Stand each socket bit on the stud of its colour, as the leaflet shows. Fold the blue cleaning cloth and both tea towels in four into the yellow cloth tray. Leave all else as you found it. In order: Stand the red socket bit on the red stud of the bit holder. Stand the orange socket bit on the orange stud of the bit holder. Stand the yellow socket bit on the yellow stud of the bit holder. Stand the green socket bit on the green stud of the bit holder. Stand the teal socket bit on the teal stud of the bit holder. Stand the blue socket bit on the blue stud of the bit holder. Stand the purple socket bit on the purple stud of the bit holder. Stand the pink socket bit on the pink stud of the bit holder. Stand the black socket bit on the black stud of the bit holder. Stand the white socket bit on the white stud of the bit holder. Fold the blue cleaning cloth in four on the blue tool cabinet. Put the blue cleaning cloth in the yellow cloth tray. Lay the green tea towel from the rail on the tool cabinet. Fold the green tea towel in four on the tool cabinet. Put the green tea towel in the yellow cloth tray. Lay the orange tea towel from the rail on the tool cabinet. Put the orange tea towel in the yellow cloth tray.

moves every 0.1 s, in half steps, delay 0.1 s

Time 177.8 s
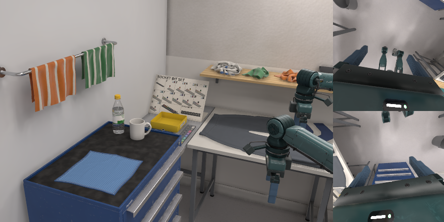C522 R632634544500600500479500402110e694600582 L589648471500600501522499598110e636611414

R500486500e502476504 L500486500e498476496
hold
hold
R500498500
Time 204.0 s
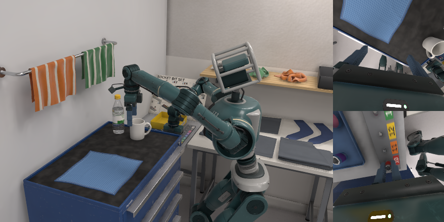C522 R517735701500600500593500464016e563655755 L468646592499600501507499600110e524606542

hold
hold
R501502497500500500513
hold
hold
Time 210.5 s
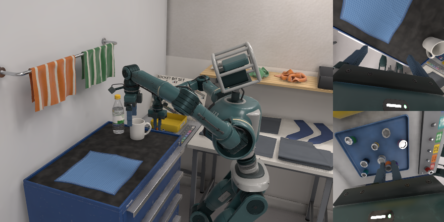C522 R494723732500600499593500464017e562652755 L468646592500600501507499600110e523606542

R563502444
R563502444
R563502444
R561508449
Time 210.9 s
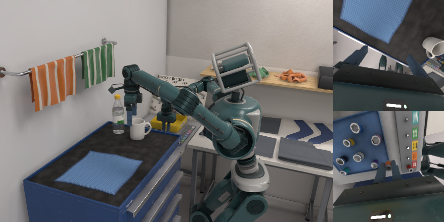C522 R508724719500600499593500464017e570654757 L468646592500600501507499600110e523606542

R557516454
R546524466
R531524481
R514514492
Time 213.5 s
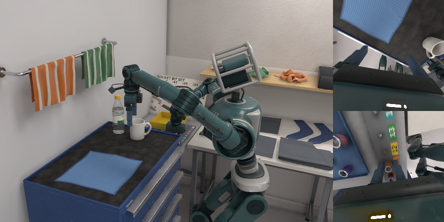C522 R520736710500600500594500465029e573657757 L468646592499600501507499600110e524606542

R498464501
R494448506
R484444513499500498500
R470460530
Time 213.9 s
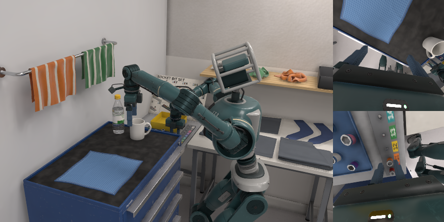C522 R519727711500600500594500465029e575656758 L468646592499600501507499600110e524606542

R459480547
R454494559e494492497
R453500564e492492498
R452502567e486492496
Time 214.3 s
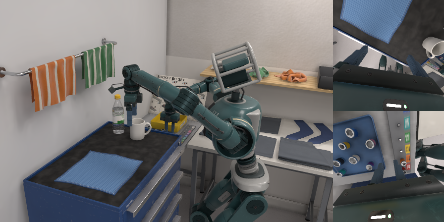C522 R510723722501600500594499465029e575655758 L468646592499600501507499600110e523605542

R452502567
R451502565
R453504564
R452510562501500502500
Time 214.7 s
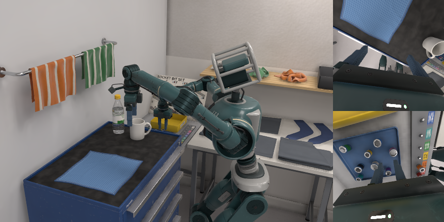C522 R499724737501600499594499465029e570653757 L468646592499600501507499600110e524606542

R452514555
R461520537
R472520520
R486514508
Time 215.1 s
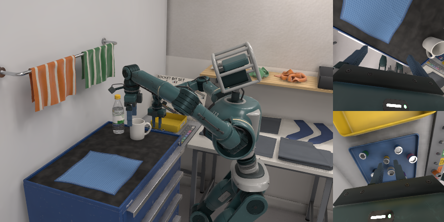C522 R490727747500600500594499465029e563653755 L468646592499600501507499600110e524606542

hold
hold
hold
R500506500
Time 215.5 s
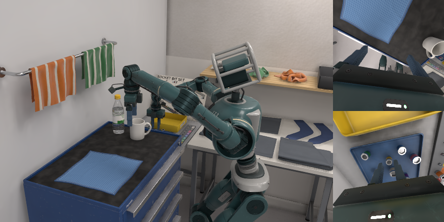C522 R489728747500600500594500465029e561654754 L468646592499600501507499600110e524606542

R502512499
R502518499
R502522499
R500524500
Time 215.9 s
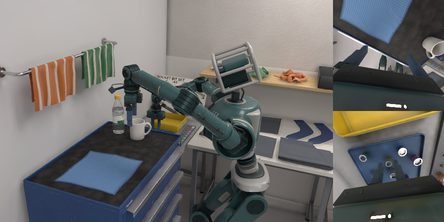C522 R489731747500600500594500465029e561654754 L468646592499600501507499600110e524606542

R500522500
R500518500
R500514500500502500500
hold
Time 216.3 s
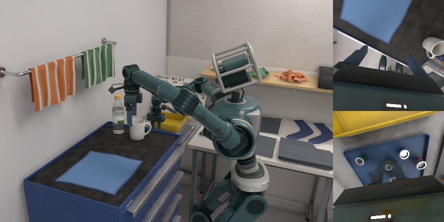C522 R489736747500600500594500465029e560655754 L468646592499600501507499600110e523606542

hold
R500500500
hold
R500500500500500500471
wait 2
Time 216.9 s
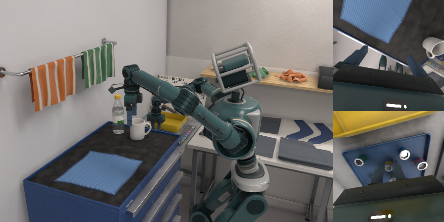C522 R489736747500600500593500464024e559656754 L468646592499600501507499600110e524606542

hold
hold
hold
R500482500
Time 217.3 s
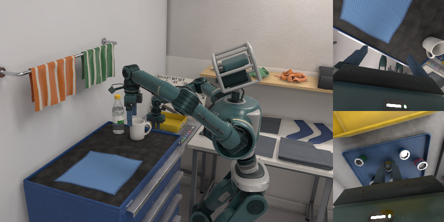C522 R489736747500600500593500464018e559656754 L468646592499600501507499600110e524606542

R502460499e513486502
R511444494498498501500e522484507
R524442485e534486509
R542460468
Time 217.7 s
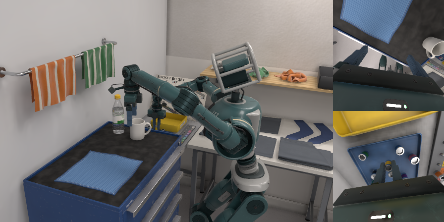C522 R491727746500600499594500465017e562653755 L468646592499600501507499600110e524606542

R558484451
R563498444
R565502440
R565502440
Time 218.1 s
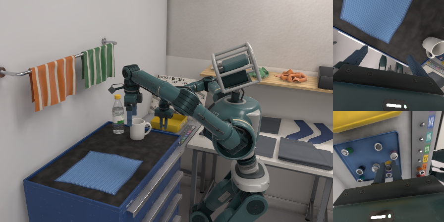C522 R503724735499600500594500465017e573654757 L468646592499600501507499600110e524606542

R565504440
R563510444
R561518449
R547524465
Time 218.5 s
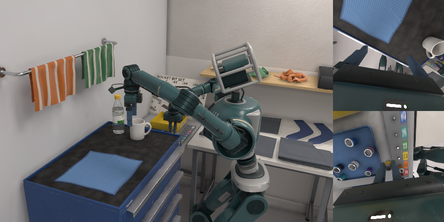C522 R518725723499600500594500465017e582657758 L468646592499600501507499600110e524606542

R531526481
R516516491
hold
R500500500
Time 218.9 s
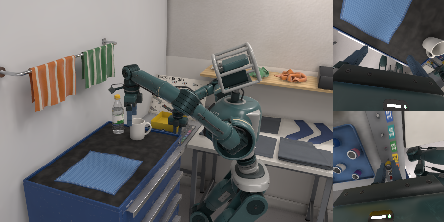C522 R524729719500600499594500465017e585658758 L468646592499600501507499600110e524606542

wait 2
R500504500502500499500
R500506500
R500510500
R500514500
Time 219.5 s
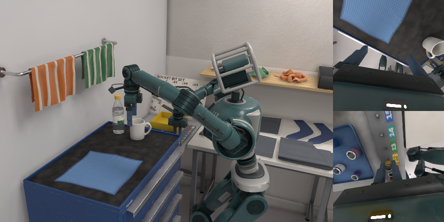C522 R523730719500600500594500465017e585658758 L468646592499600501507499600110e524606542

R500514500
R500514500
R500514500
R500514500
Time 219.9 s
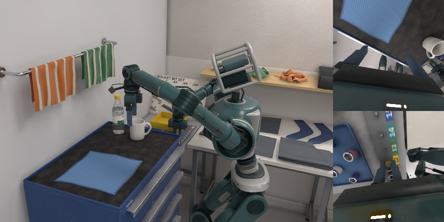C522 R523734719500600500594500465017e584658758 L468646592499600501507499600110e524606542

R500512500
R500510500500502500500
hold
hold
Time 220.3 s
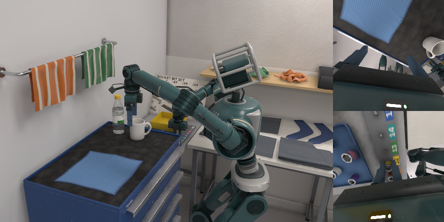C522 R523735719500600500593500464017e583658758 L469646592499600501507499600110e524606542

R500510500500500500513
hold
hold
hold
hold
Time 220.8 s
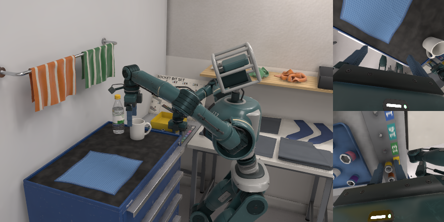C522 R523736719500600500593500464030e583658758 L468646592500600501507499600110e524606542

hold
hold
R500482500
R498462501
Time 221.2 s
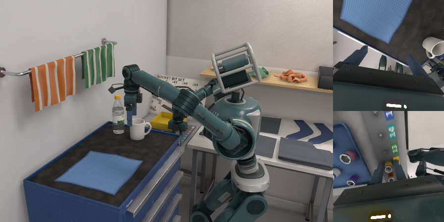C522 R523736719500600500593500464030e583658758 L468646592499600501507499600110e524606542

R489446506
R480442513
R463458529
R448482546
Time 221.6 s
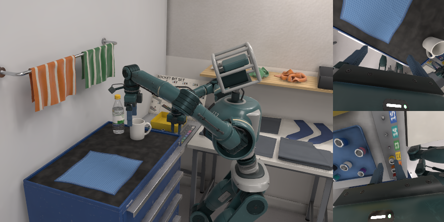C522 R520724721500600500593500464030e585657758 L468646592499600501507499600110e524606542

R439496555
R438500558
R439502560e461486496
R438502563e455484492
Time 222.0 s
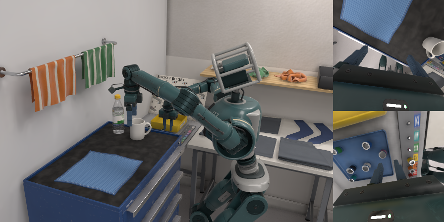C522 R507723733500600500593500464030e578656758 L468646592499600501507499600110e524606542

R437502561e454486491
R439502560
R439502560
R439504560
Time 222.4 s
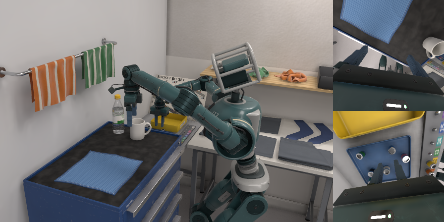C522 R493723747500600500593500464030e567653756 L468646592499600501507499600110e524606542

R439508555
R441514550
R454520536
R468522522
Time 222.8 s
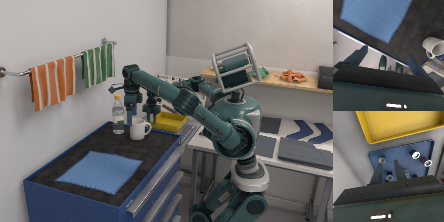C522 R480725759500600500593499464030e554653752 L468646592499600501507499600110e524606542

R484514509
hold
R500500500
hold
R500502500
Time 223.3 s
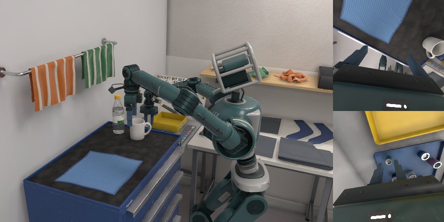C522 R478728760500600500593500464030e549654750 L468646592499600501507499600110e524606542

R500506500
R500512500
R500518500
R500522500
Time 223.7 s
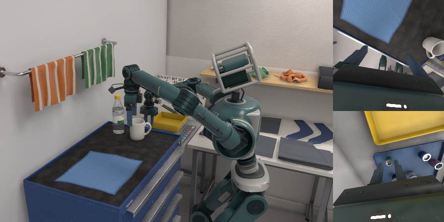C522 R477730760500600500593500464030e549654749 L468646592499600501507499600110e524606542

R500524500498498501500
R500524500
R500520500500500500500
R500514500
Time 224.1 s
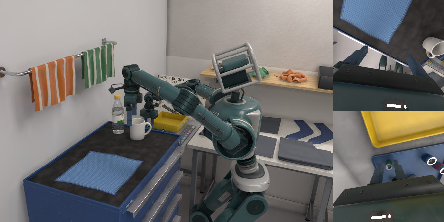C522 R478735760500600500594500465030e548657749 L468646592499600501507499600110e524606542

R500508500
hold
hold
R500500500500500500469
hold
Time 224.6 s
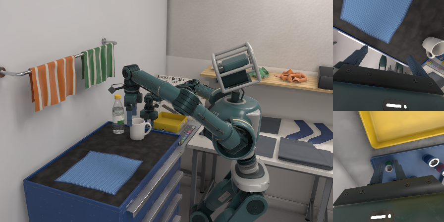C522 R478736760500600500594500465030e548657749 L468646592499600501507499600110e524606542

hold
hold
hold
hold
R500480500
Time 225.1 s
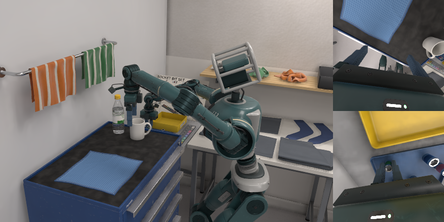C522 R478736760500600500594500465019e548657749 L468646592499600501507499600110e524606542

R502460499
R509446495
R521440489e528472514
R539456475
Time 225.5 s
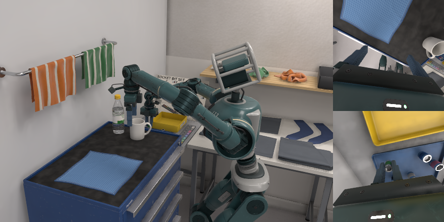C522 R478729760500600500594500465019e550655750 L468646592499600501507499600110e524606542

R557478463
R565494456
R567500452499500498500
R571502450
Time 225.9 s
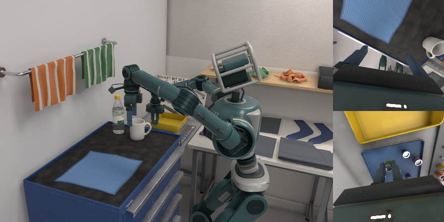C522 R489723753499600500594501465019e563652755 L468646592499600501507499600110e523605542

R569502451
R568500450
R568500450
R569502451
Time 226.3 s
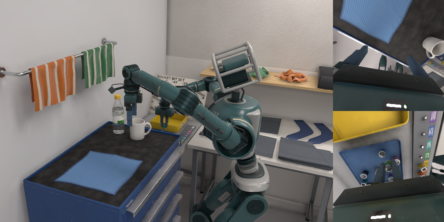C522 R505723741500600500594500465019e577655758 L468646592500600501507499600110e523605542

R569504451
R566510453
R560518459
R544524472e529512496
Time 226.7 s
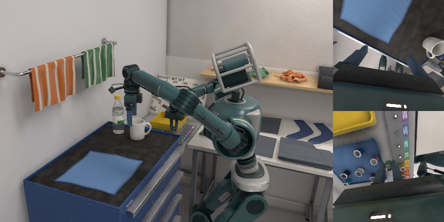C522 R520724731500600500594500465019e589658758 L468646592499600501507499600110e523605542

R528526485e516512496
R513516495
hold
R500500500
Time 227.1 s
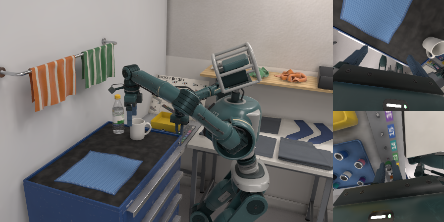C522 R527729727500600500594500465019e593660758 L468646592499600501507499600110e524606542

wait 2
R500504500
R500508500
R499510503502502499500
R500512504
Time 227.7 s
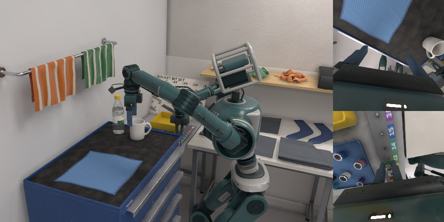C522 R527730727500600500594500465019e593659758 L468646592499600501507499600110e524606542

R501516502
R502516499
R500514500
R500514500
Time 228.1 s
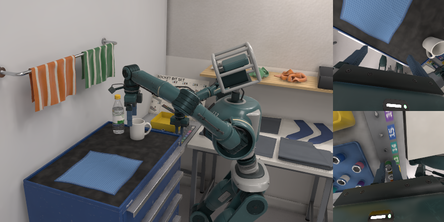C522 R527733727501600500593499464019e592659758 L468646592499600501507499600110e524606542

R500512500
R500508500
hold
hold
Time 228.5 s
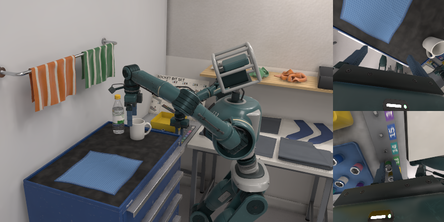C522 R527735727500600500593500464019e591659758 L469646592499600501507499600110e524606542

R500508500500500500512
hold
hold
hold
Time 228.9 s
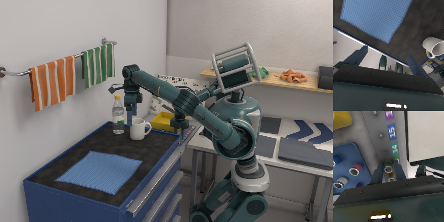C522 R527736727501600500593500464031e591659758 L468646592499600501507499600110e524606542

hold
hold
R500480500
R498460501
R489446501498498501500
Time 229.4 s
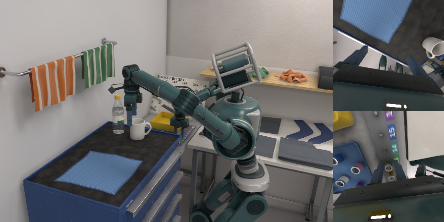C522 R527733727500600500593500464031e592659758 L468646592499600501507499600110e524606542

R474442503
R450458504
R428480505
R415494507
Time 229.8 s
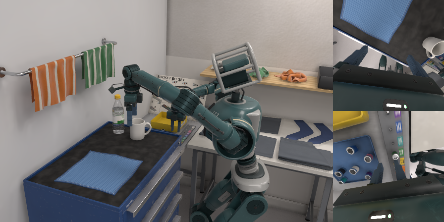C522 R519723728500600500594500465031e589658758 L469646592499600501507499600110e524606542

R412500509e417474490
R413502508
R412502509
R413504508
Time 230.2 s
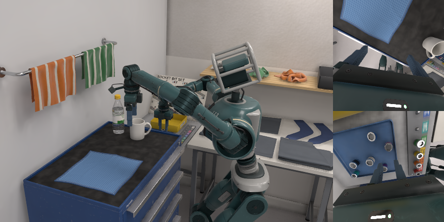C522 R499723730500600500594499465031e570653757 L468646592499600501507499600110e524606542

R412502509
R412502509
R413502508
R416508509e428494459
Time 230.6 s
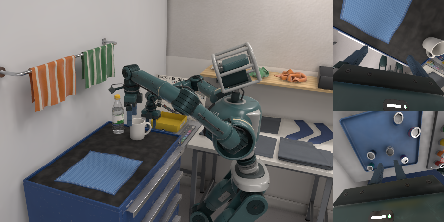C522 R480723732500600500594499465031e552651751 L468646592499600501507499600110e524606542

R422514508e434502458
R439518510
R462522509
R483514507
